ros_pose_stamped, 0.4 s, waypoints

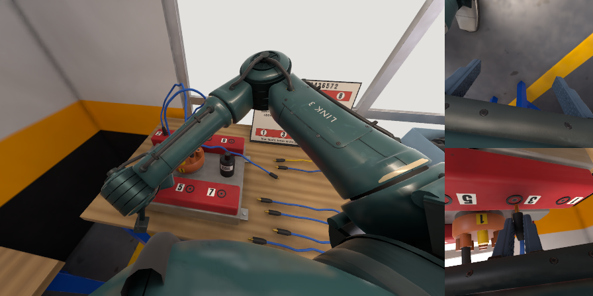R 420 67 957, 69 1 -73, 2 100 3, 15. L 54 376 425, -1 -2 -100, 1 100 -2, 110. Base. Head -20 43. Camera 107 -28 1320, 69 -25 -68, -34 -94 0
right_pose: {position: {x: 0.4200, y: 0.0671, z: 0.9568}, orientation: {x: 0.016, y: 0.929, z: 0.011, w: 0.368}}
right_gripper: {position: 0.0147}
left_pose: {position: {x: 0.0536, y: 0.3758, z: 0.4249}, orientation: {x: -0.005, y: -1.000, z: 0.008, w: 0.004}}
left_gripper: {position: 0.1100}
base: {forward: 0.0000, left: 0.0000, turn_left: 0.000}
head: {pan: -0.350, tilt: 0.750}

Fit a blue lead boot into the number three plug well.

right_pose: {position: {x: 0.4201, y: 0.0728, z: 0.9547}, orientation: {x: 0.000, y: 0.925, z: 0.001, w: 0.379}}
right_gripper: {position: 0.0004}
left_pose: {position: {x: 0.0535, y: 0.3758, z: 0.4248}, orientation: {x: -0.005, y: -1.000, z: 0.008, w: 0.004}}
base: {forward: -0.0002, left: 0.0000, turn_left: 0.000}
